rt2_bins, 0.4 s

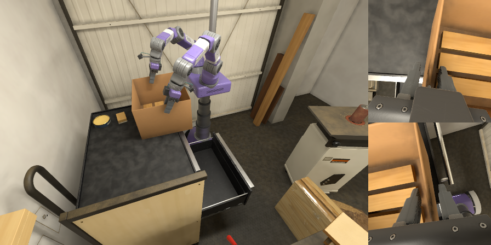R 490 224 1281, 31 -3 -95, -8 -100 0, 34. L 466 563 1281, 41 -4 -91, -9 -100 1, 34. Camera 574 1252 1795, -21 -72 -66, -95 30 -3

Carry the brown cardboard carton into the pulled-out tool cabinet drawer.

0 131 128 121 126 128 128 162 132 128 120 127 128 128 162
